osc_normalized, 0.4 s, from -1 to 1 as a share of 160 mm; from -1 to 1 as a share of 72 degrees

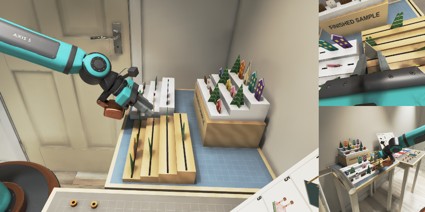R 619 327 82, 73 23 -64, 30 -95 0, 31. Camera 837 -243 475, -26 81 -53, 95 32 2

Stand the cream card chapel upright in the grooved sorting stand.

[-0.001, 0.003, -0.115, 0.000, 0.000, 0.014, 0.54]
